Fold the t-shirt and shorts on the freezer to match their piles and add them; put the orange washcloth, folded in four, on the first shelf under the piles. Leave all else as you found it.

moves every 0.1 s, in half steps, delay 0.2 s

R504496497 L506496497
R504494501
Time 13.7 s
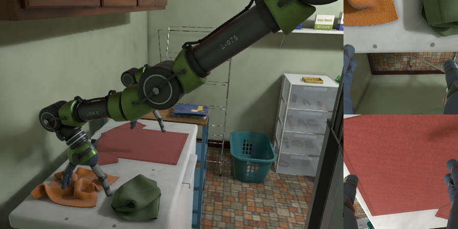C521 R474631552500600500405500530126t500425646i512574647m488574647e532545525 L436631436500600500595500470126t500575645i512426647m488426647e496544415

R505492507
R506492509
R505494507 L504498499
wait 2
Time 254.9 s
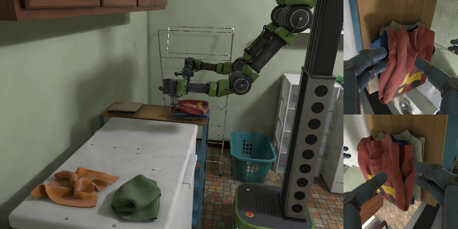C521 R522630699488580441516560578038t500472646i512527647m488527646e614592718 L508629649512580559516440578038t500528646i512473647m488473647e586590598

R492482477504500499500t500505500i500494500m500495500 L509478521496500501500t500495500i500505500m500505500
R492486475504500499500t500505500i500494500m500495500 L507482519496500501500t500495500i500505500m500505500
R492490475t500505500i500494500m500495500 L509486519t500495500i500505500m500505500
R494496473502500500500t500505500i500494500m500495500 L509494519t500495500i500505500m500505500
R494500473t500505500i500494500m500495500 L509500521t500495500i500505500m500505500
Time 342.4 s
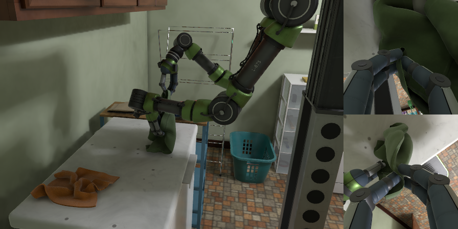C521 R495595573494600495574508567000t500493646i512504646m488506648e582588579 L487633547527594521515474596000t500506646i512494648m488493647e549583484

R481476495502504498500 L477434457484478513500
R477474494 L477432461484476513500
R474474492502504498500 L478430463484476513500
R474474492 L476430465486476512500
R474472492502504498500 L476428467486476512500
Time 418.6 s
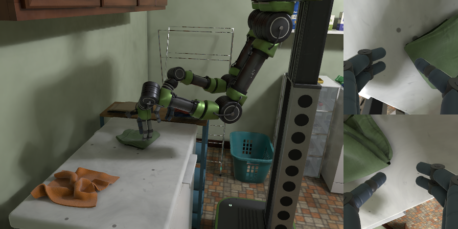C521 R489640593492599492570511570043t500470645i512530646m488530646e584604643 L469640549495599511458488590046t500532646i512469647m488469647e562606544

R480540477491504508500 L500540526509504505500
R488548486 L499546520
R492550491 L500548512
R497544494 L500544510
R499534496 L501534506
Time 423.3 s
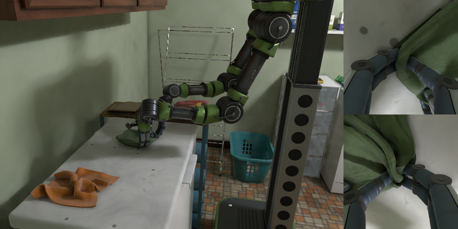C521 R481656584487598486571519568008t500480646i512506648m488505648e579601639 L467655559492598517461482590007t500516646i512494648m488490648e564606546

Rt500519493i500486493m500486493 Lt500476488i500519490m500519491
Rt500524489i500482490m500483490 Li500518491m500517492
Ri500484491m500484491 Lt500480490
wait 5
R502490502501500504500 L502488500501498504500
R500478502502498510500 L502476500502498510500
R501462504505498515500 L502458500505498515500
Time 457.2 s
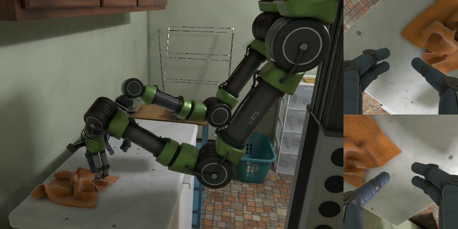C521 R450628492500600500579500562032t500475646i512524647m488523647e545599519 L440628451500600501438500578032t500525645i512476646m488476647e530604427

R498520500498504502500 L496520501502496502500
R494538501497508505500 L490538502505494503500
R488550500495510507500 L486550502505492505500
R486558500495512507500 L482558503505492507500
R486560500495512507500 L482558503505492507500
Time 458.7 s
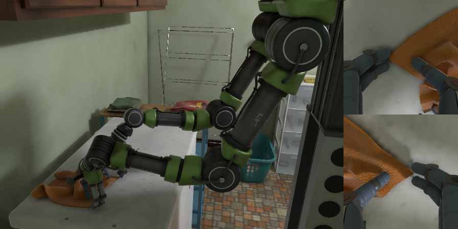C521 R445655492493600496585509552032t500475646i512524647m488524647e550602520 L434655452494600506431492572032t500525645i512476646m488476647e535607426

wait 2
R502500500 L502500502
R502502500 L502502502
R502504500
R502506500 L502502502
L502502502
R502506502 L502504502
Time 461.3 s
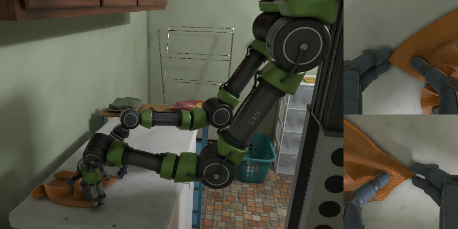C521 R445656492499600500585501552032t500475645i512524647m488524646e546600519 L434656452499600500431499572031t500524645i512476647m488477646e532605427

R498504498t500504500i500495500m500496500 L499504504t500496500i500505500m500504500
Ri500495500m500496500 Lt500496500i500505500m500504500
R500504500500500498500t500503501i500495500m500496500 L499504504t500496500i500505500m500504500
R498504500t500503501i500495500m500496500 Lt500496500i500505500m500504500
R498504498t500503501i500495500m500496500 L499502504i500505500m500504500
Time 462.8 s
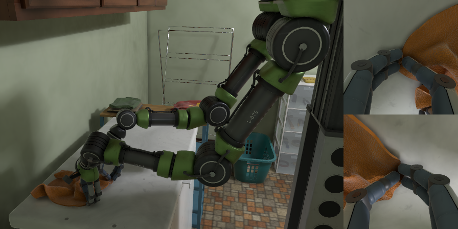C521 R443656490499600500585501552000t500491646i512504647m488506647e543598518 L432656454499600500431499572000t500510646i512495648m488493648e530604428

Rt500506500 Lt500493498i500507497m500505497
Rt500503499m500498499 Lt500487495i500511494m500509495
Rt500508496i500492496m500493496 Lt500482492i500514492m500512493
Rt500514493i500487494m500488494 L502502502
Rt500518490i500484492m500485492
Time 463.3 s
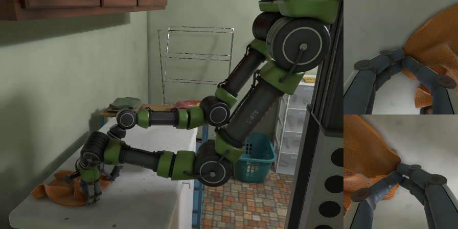C521 R442656490499600500585501552000t500494646i512503648m488503648e543598518 L432656454500600500431500572000t500510645i512497647m488497646e530604428

Rt500516491m500486493
Ri500486493
Rt500515492
R502498502t500512494i500490495m500490495 L502500500t500487494i500510495m500507496
R502494502t500499498i500502498m500503498 L502494500t500498497i500498498m500496499
R502488502t500485501i500513500m500517500 L502488500t500511500i500484500m500485501
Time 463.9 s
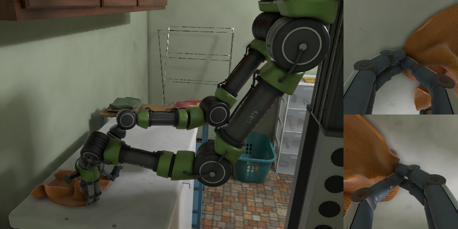C521 R443656490500600500585500552000t500496645i512501647m488501647e543598518 L432656454500600500431500572000t500509645i512498647m488498645e530604428

R502484502t500483501i500518500m500514500 L502482502t500515501i500481500m500480501
R502480502t500482501i500515500m500518501 L502480502t500515502i500482501m500482502
R504480501i500513500 L502480502m500490501
R504484501t500495500 L502484500
R502490500 L502490500t500501500
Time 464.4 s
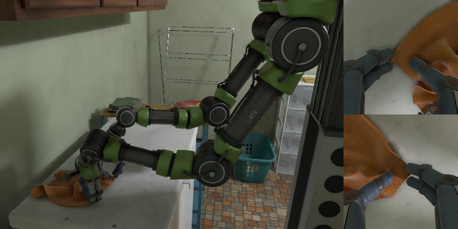C521 R443653490500600500585500552025t500478645i512518646m488520646e543598518 L432653454500600500431500572028t500523645i512478646m488478647e530604428

hold
hold
hold
hold
hold
L501498504
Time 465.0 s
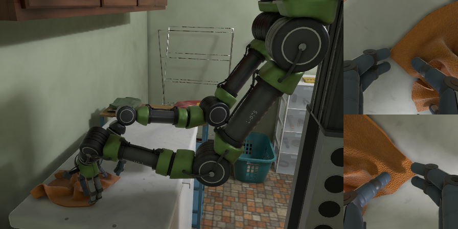C521 R443652490500600500585500552030t500476645i512523646m488523647e543598518 L432652454500600500431500572030t500524645i512477647m488478647e529604428

R500500500502500498500 L495500509
R498500498502502498500 L490500514498500498500
R497500496504502497500 L486502514497498496500
R497506496502502498500 L488506514
R499510496502502498500 L492510511498498498500
R500512498 L497512507
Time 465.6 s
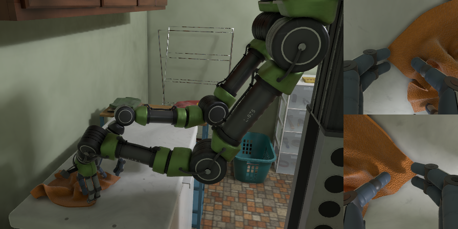C521 R442653490502600501586498551030t500476645i512523646m488523647e541597517 L429653456502600499431502572030t500524645i512477647m488478647e526602429

R502510500 L500510502
L502508500
hold
R502500500
hold
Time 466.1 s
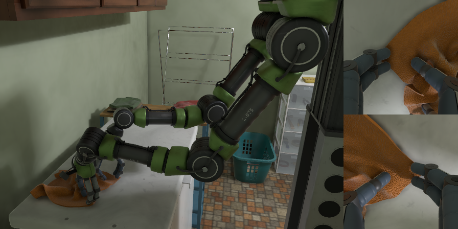C521 R442655489502600502586497550030t500476645i512523646m488523647e540596517 L429655457502600498430503572030t500524645i512477647m488478647e525602430

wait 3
R502500502 L502500502
R502504502 L502504502
R502506502 L502506502
R502506502 L502508500
R502506502
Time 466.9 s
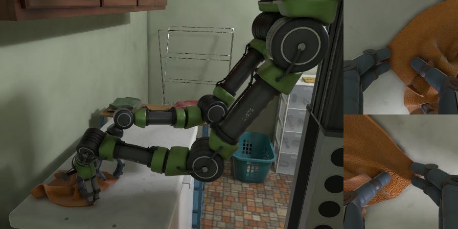C521 R442656489502600501586497550030t500476645i512523646m488523646e540596517 L429656457502600498430502572030t500524645i512477647m488478647e525602430

hold
R502506502 Li500501500
L502506500
Lm500499500
R504506501 Lt500501501
Rt500499501i500500501
hold
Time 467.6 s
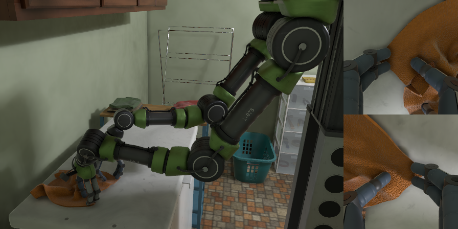C521 R442656489502600501586498550030t500476645i512523647m488523646e540596517 L429656457501600498430502572029t500523645i512477646m488477647e525601430

hold
Rt500505500i500495500m500495500 Lt500495500i500505500m500505500
Ri500494500
Rt500505500 Lt500495500m500505500
Rt500505500i500494500m500495500 Lt500495500i500505500m500505500
R504504501t500504500i500494500 Lt500495500i500505500m500505500
Rt500505500m500496500 Lm500505500
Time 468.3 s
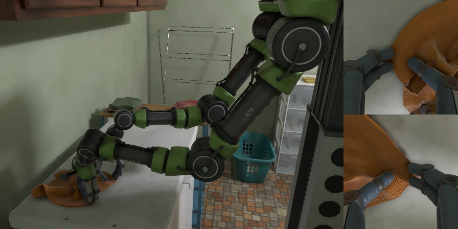C521 R442656489502600501586498550019t500481645i512517647m488518646e540596517 L428656457501600498430502572019t500518645i512482646m488482647e525601430

Rt500504500i500494500m500496500 L504506499t500496500i500505500m500505500
Rt500504500i500494500m500496500 Lt500496500i500505500m500505500
R504506499t500504500m500496500 Lt500496500m500505500
Rt500504500i500494499m500496500 Lt500496500i500505500m500505500
Rt500504500i500494499m500496500 Lt500496500i500505500m500505500
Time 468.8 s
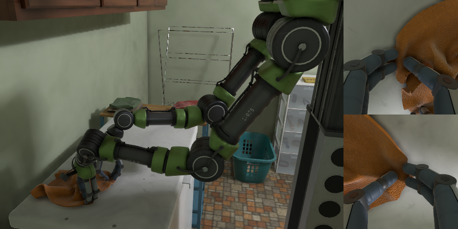C521 R442656489502600501586498550007t500487645i512510647m488512646e540596517 L428656457501600498430502572006t500512645i512489646m488489646e525601430

Rt500504501m500496501 Lt500496500i500505500m500505500
Rt500504500i500495500m500496500 L504508499t500501500i500505500m500505500
Rt500505500i500495500m500496500 L504508499i500506500m500506500
R502506502t500506500i500495500m500495500 Li500507499m500507499
Ri500495500 L502506502i500507499m500501499
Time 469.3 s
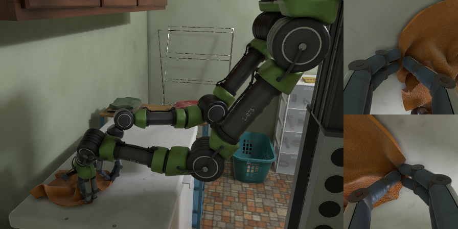C521 R442656489502600501586498550000t500492646i512505647m488506646e540596517 L428656457501600498430502572002t500512646i512492647m488493648e525601430

R502506502t500506499m500495500 L502506502t500496499i500504498m500504498
Rt500505498i500495498m500497499 Lt500489496i500508496m500509496
Rt500511494i500490495m500492496 Lt500484493i500512494m500514494
Rt500517491i500485493m500488494 Lt500483492i500513493m500515493
R504504501t500518491i500485493m500487494
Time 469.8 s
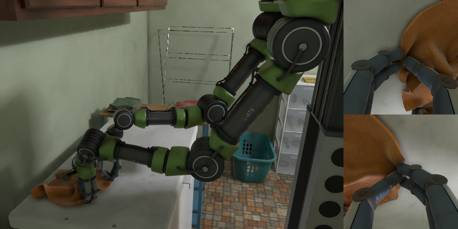C521 R441656489502600501586498550000t500495646i512503647m488503647e540596517 L428656457501600498430502572001t500512645i512495647m488494647e525601430

R504504501t500517491
hold
hold
R504506501
hold
hold
hold
hold
L504506499
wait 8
R502496502t500512493i500490494m500492495
R504490501t500496498i500506498m500507499
R504486501t500481500i500524500m500517500
R504482499t500476501i500528500m500523501
R502486500t500475501i500523501m500523501
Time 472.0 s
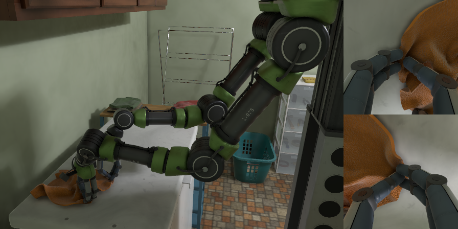C521 R442655489502600501586497550000t500496644i512504646m488505645e540596517 L428656457501600498430502572001t500512645i512495647m488494647e525601430

hold
Rt500492500i500505500m500509500
Rm500504500
hold
hold
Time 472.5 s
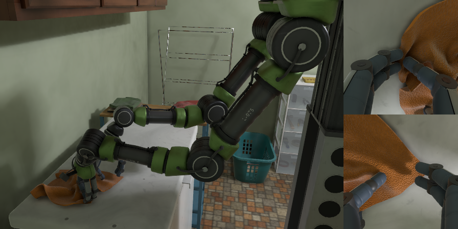C521 R442653489502600501586497550045t500468645i512530647m488530646e540596517 L428656457501600498430502572001t500512645i512495647m488494647e525601430

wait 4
R502502502
R502506502498502502500
R502510502498504502500
R502510500498506502500
R502508500
hold
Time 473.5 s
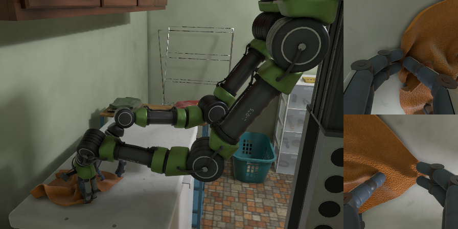C521 R442655489501600501587499548046t500468645i512531647m488531646e541597517 L428656457501600498430502572001t500512645i512495647m488494647e525601430

hold
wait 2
R502502502
R502504502
R502506502
R502506500
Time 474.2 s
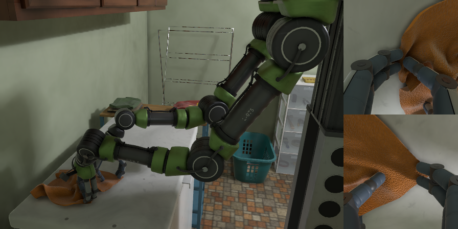C521 R442656490501600501588499548046t500468645i512531647m488531646e541597517 L428656457501600498430502572001t500512645i512495647m488494647e525601430

R502506500
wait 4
Rt500505500i500495500m500496500
hold
Rm500496500
Rt500505500i500495500m500496500
Ri500495500m500496500
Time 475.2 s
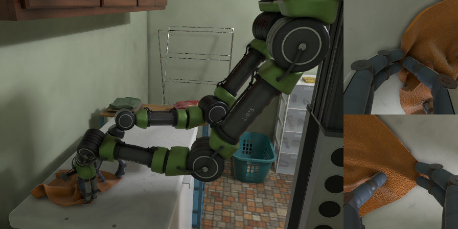C521 R442656489501600501588499548039t500472645i512527646m488528646e541597517 L428656457501600498430502572001t500512645i512495647m488494647e525601430

Rt500504500m500496500
Rt500504500i500495500m500496500
Rt500504500i500495500m500496500
R502504502t500504500m500496500
Rt500504500i500495500m500496500
Rt500504500m500496500
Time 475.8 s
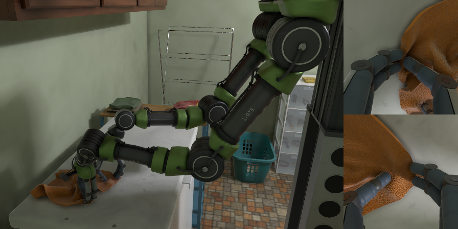C521 R442656489501600501588499548026t500478645i512520646m488522646e541597517 L428656457501600498430502572001t500512645i512495647m488494647e525601430

Rt500504500i500496500
Rt500504500i500496500m500497500
Rt500504500i500496500m500497500
Rt500504500i500496500m500497500
Rt500504500i500495500m500497501
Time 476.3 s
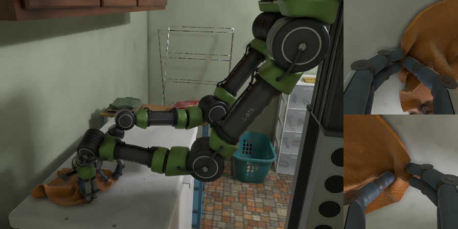C521 R442656489501600501588499548018t500483645i512516646m488518646e541597517 L428656457501600498430502572001t500512645i512495647m488494647e525601430

Rt500504500m500497501
Rt500504500i500495500m500497500
Rt500504500i500495500m500496500
Rt500504500i500495500m500496500
Rt500504500i500495500m500496500
Rt500504501i500495500m500496501
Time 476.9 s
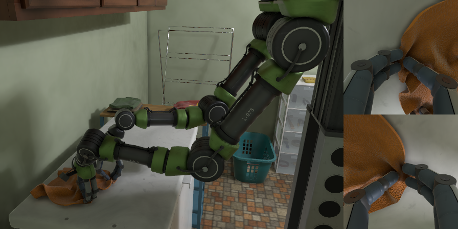C521 R442656490501600501588499548004t500489645i512509647m488512646e541597517 L428656457501600498430502572001t500512645i512495647m488494647e525601430

Rt500505500i500494499m500496500
Rt500501499i500493499m500496500
Rt500500499i500498499m500495500
Rm500495500
Rm500495500
Rm500494500
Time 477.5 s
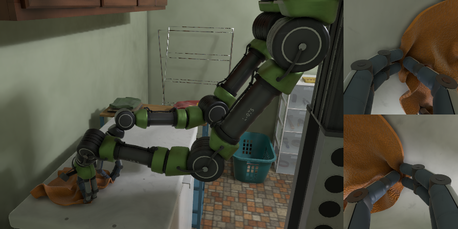C521 R442656490501600501588499548000t500489646i512507647m488505647e541597517 L428656457501600498430502572001t500512645i512495647m488494647e525601430

Rt500505498i500496498m500497498
R502504500t500511495i500491496m500493496
Rt500517492i500486494m500489494
Rt500517492i500486494m500488494
hold
R504504501
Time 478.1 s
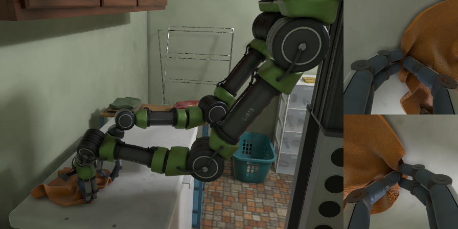C521 R442656489501600501588499548000t500491645i512507647m488501645e541597517 L428656457501600498430502572001t500512645i512495647m488494647e525601430

hold
hold
hold
hold
R502506502
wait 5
R504504501
hold
hold
hold
R502506500
hold
hold
hold
R504498501 L504500499
R505490503 L506492497502500500500
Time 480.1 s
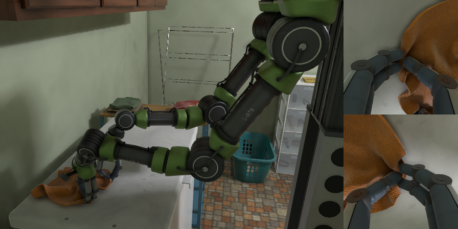C521 R442656489501600501588499548000t500491645i512507647m488500645e541597517 L428656457501600498430502572001t500512645i512495647m488494647e525601430

R505480505498500502500 L507482495
R507468507 L507470495502500502500
R510462511 L511462494502500502500
R512460514 L513460496
R511462516 L515462493
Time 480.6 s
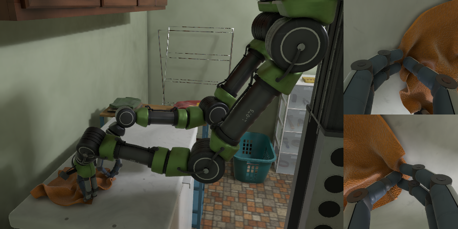C521 R443651491500600500588500548000t500492645i512507647m488500645e543598518 L430651456501600500430501572001t500512645i512495647m488494647e527602429

R511464516 L513464496500502500500
R511464516 L513466494
R513466516 L513466494500502500500
R512470512 L513470494
R509476509 L512476496
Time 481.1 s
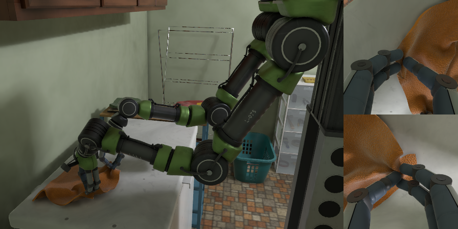C521 R445644494500600500588500548000t500492645i512507647m488499644e545599519 L432644455501600500431500572001t500512645i512495647m488494647e528603428

R505484505 L508484499
R503492504
hold
hold
hold
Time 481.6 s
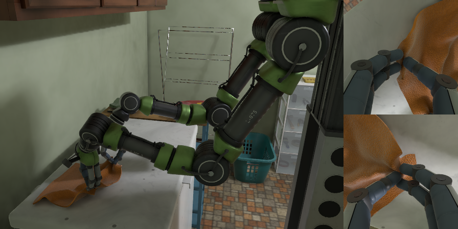C521 R445641495500600500588500548000t500492645i512507647m488499644e545600520 L433641454501600500431500572001t500512645i512495647m488494647e529603428

R505490503 L506490499500502500500
R505478507 L508478499
R506462513 L510462498500504500500
R507452515 L512452498500504502500
R507446519 L513444496500506502500
R507444519 L515444495500506502500
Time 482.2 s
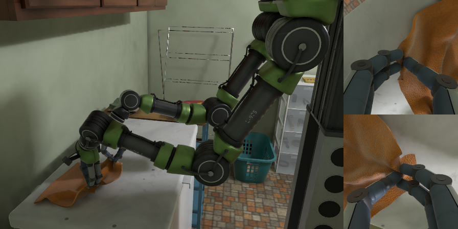C521 R446637496500600500588500548000t500492645i512507647m488499644e545600520 L434637454501600500432500573001t500512645i512495647m488494647e528603428

R511446518500498500500 L518444497500506500500
R517450518 L522450498
R530460520 L531458505
R542468522 L542468509500502500500
R550474522 L549474514
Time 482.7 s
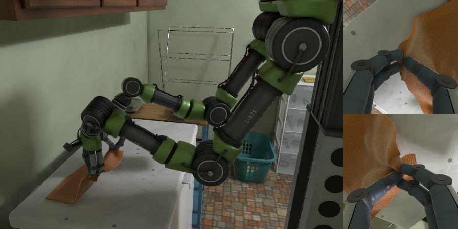C521 R448626500500600500587500549000t500492645i512507647m488499644e545600522 L437626453500600500435500576001t500512645i512495647m488494647e529603428

R552478522 L551478514
R552490518 L551490512
R551504514 L550504510
R550518508 L550520506
R549528504 L549528504
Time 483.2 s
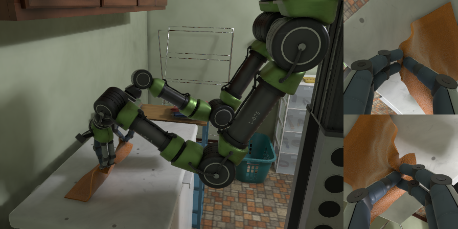C521 R458621505499600500587501549000t500492645i512507647m488499644e552604524 L447621456499600500436499577001t500512645i512495647m488494647e535606428

R549534502 L549532502
R547534503 L547534503
R547536503 L547534503
R545536503 L545536501
R544540499 L544538499
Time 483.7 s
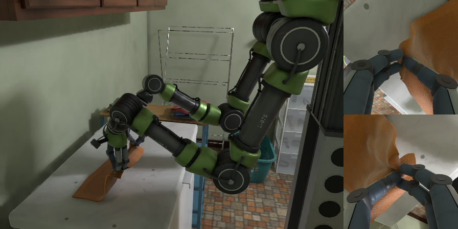C521 R468628506500600500587500549000t500492645i512507647m488499644e563608525 L458628457500600500436499577001t500512645i512495647m488494647e546610427

R542540497 L542542497
R542542497 L542542495
R540542498 L540542496
R534536499 L534534497
R526526498 L526526498
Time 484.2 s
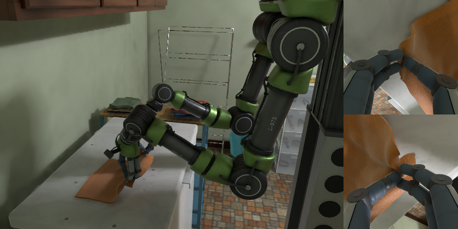C521 R478638505500600500587500549000t500492645i512507647m488499644e574612526 L467638456500600500436500576001t500512645i512495647m488494647e558613424

R516514499 L516514499
hold
hold
L502500500
hold
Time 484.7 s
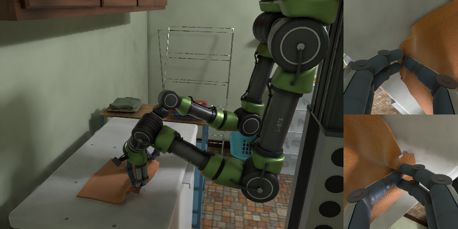C521 R481641505500600500587500549000t500492645i512507647m488499644e578612527 L471641456500600500436500577001t500512645i512495647m488494647e562613423

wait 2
R496494501 L494492501
R488488504 L487486504
R479478507 L475476508
R473470510 L469472511498498500500
R469466511 L463466512
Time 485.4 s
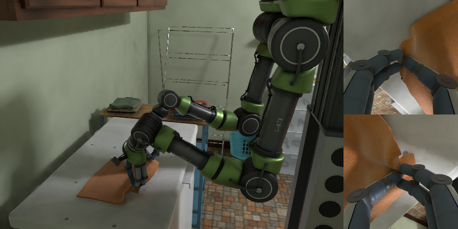C521 R480640505500600500587500549000t500492645i512507647m488499644e576612526 L469640457500600500436500576001t500512645i512495647m488494647e559613424

R469466511 L461466512
R465472512502498498500 L460470513500500498500
R463480512501498496500 L456478515499500496500
R460486515499500494500 L454484516499500494500
R458488515499500494500 L452488516499500494500
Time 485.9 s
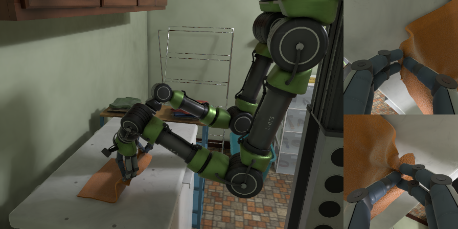C521 R473634508501600500587499549000t500492645i512507647m488499644e567610526 L461634459500600499435501576001t500512645i512495647m488494647e548611427

R458490517497500494500 L452492516499500494500
R460494515499500492500 L452496516499500494500
R462502514499500492500 L454504516497500492500
R462510514499500492500 L454510516497500492500
R462518514496500490500 L454516516496500490500
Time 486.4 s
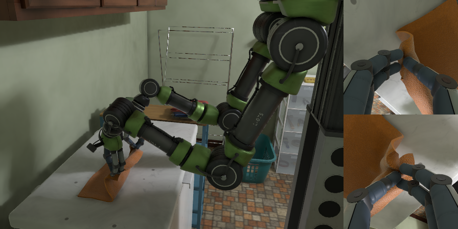C521 R464632511506600499587495549000t500492645i512507647m488499644e555606526 L450632463506600499435505576001t500512645i512495647m488494647e535606430

R462520514496500490500 L456518515498500490500
R461522512498500490500 L458522515498500490500
R465526512499500492500 L460526515499500492500
R469530511499500492500 L463530512499500492500
R471534511499500492500 L465534512499500492500
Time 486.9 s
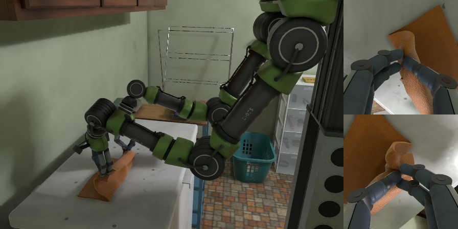C521 R454637514515599497586489550000t500492645i512507647m488499644e546600527 L439637466514599496436512576001t500512645i512495647m488494647e524600434

R473536510497500492500 L469536511497500492500
R475540510496500490500 L469538511497500492500
R475540510496500490500 L473542508497500492500
R479542509498500490500 L475542508499500492500
R485536507 L481536507499500492500
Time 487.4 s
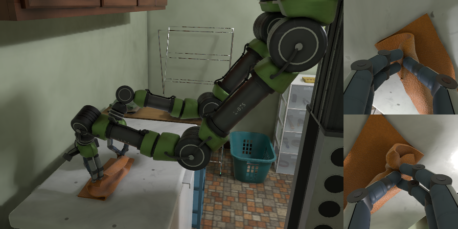C521 R448645516521598496585484550000t500492645i512507647m488499644e537595528 L432645468520598495437517576001t500512645i512495647m488494647e515594436

R490528504499500496500 L487526504
R496514503 L494514501
R500506502 L500506500500500500500
L502500500
hold
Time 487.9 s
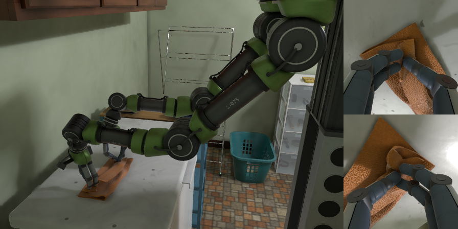C521 R445652517525597495584480550000t500492645i512507647m488499644e533591529 L428652470525597494438521575001t500512645i512495647m488494647e510589437

R502498500
hold
hold
R508492499 L506492497500500502500
R512484496501500504500 L513486496501500504500
R519476495501500508500 L521476493501500508500
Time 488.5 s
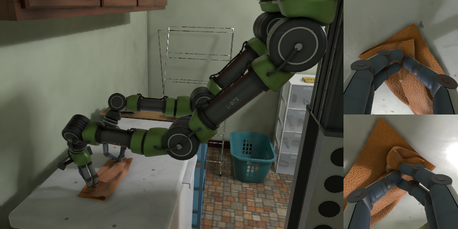C521 R445651517525597495584481550000t500492645i512507647m488499644e533592529 L428651470525597494438521575001t500512645i512495647m488494647e510589437

R525468492502500510500 L527468492502500510500
R529464491502500510500 L529464489502500510500
R529464491502500510500 L531464489504500510500
R533470491504502510500 L533470489504500510500
R537476490504502510500 L537476488502500510500
